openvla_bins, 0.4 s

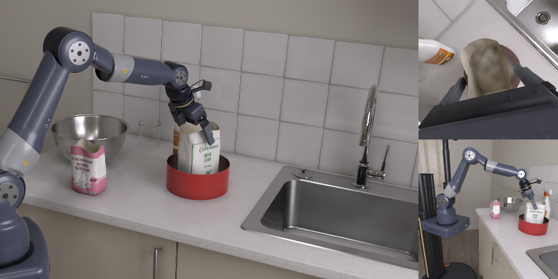R -36 -15 1750, 30 74 61, 67 29 -68, 110. Camera 762, 6 -94 -34

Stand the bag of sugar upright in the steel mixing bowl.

80 99 91 127 114 124 255
